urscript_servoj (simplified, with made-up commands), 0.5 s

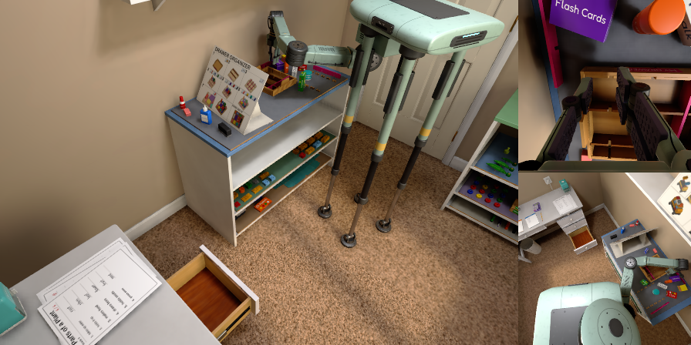R joints -78 95 82 94 86 93 51, 707 277 850, 9 0 -100, -92 -38 -8, 29. Torso joints 594. Base. Camera -964 1124 1695, 66 -30 -69, -41 -91 1
servoj([-1.3652, 1.6495, 1.4343, 1.6395, 1.5054, 1.6157, 0.8976])
rq_move(193)
set_torso([0.594])
set_base([0.000, 0.000, 0.0000])

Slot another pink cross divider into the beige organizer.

servoj([-1.1722, 1.6547, 1.4837, 1.4565, 1.5837, 1.5546, 0.9020])
